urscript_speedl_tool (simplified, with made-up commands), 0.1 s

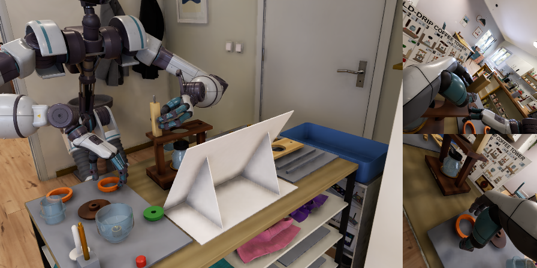R -335 542 959, 2 100 -1, 94 -2 -34, 89, tips 21 4 153, 30 112 154, 6 113 154. L -153 359 1014, -78 25 -57, -59 1 81, 21, tips 24 -37 153, 33 -79 155, 9 -79 154. Base. Camera 588, -1 38 93, 100 3 0

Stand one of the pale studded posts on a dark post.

right: speedl(in_tool([0.000, 0.005, 0.021, 0.00, 0.00, 0.00]), a=5)
right: rq_move(86)
right: set_thumb([0.000, 0.030, 0.000])
right: set_index([0.000, -0.040, 0.000])
right: set_middle([0.000, -0.030, 0.000])
left: speedl(in_tool([0.000, 0.000, 0.000, 0.00, 0.00, 0.00]), a=5)
left: rq_move(209)
left: set_thumb([0.000, 0.000, 0.000])
left: set_index([0.000, 0.000, 0.000])
left: set_middle([0.001, -0.015, 0.011])
set_base([0.000, 0.000, 0.00])
